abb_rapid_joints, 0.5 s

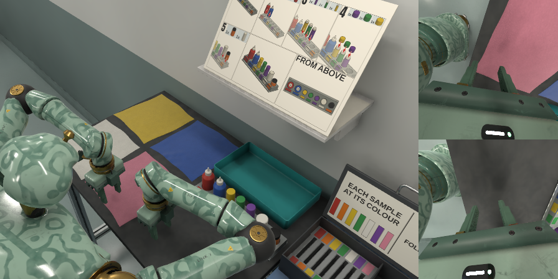R joints 106 34 -80 131 -126 121 -31, 390 -106 83, 0 0 -100, 100 -6 0, 45. L joints 127 34 -103 129 131 -94 27, 401 109 82, 0 0 -100, 100 -5 0, 46. Torso joints 175. Base. Camera -40 -563 962, 62 42 -66, 56 -83 0
T_ROB_R: MoveAbsJ [105.5,33.9,-80.2,131.3,-126.2,120.9,-30.5], vmax, fine, tool0;
T_ROB_R: g_MoveTo 45.0;
T_ROB_L: MoveAbsJ [127.1,33.8,-102.8,129.2,130.9,-94.4,27.5], vmax, fine, tool0;
T_ROB_L: g_MoveTo 45.8;
Set_torso [175.4];
Set_base [0.0,0.0,0.0];

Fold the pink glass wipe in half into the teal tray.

T_ROB_R: MoveAbsJ [105.5,34.0,-80.2,131.3,-126.2,120.9,-30.6], vmax, fine, tool0;
Set_base [53.8,104.6,-6.0];
